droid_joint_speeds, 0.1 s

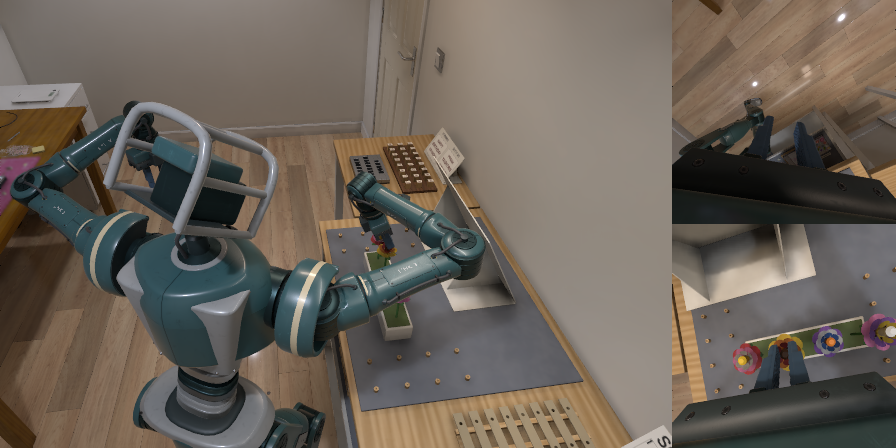R joints 102 52 -97 115 -102 103 -57, 448 -276 197, 20 -36 -91, -88 -47 0, 13. L joints 110 79 -86 109 -78 111 -78, 371 396 277, 0 0 -100, 94 -34 0, 30. Torso joints 390. Base. Camera -438 -425 1000, 72 25 -64, 34 -94 2

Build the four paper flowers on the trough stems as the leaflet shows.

[-0.02, 0.02, -0.01, 0.03, -0.02, -0.01, 0.02, 1.00, 0.00, 0.01, 0.00, 0.01, 0.00, 0.00, 0.00, 0.73, -0.001, 0.000, 0.000, 0.00]
